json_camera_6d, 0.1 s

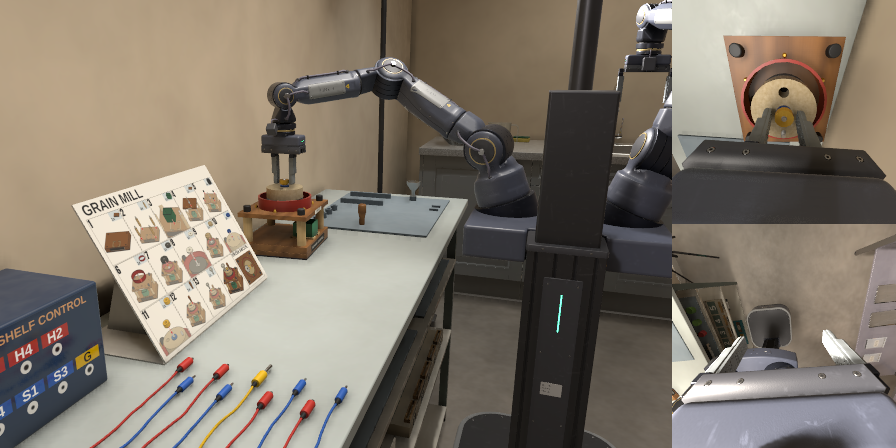R 889 -365 1610, 0 96 26, 94 9 -34, 110. L -141 -122 1513, 0 96 27, -94 -9 32, 35. Base. Camera 474, 0 -96 -27
{"right": {"position": [0.889, -0.365, 1.610], "rotation": [0.348, -0.247, 0.904, 0.937, 0.093, -0.335], "gripper": 0.110}, "left": {"position": [-0.141, -0.122, 1.513], "rotation": [-0.328, 0.252, -0.910, -0.945, -0.086, 0.316], "gripper": 0.035}, "base": [0.000, 0.000, 0.000]}

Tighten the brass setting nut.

{"right": {"position": [0.889, -0.365, 1.610], "rotation": [0.348, -0.247, 0.904, 0.937, 0.092, -0.336], "gripper": 0.110}, "left": {"position": [-0.140, -0.122, 1.513], "rotation": [-0.231, 0.259, -0.938, -0.973, -0.058, 0.224], "gripper": 0.016}, "base": [0.000, 0.000, 0.000]}
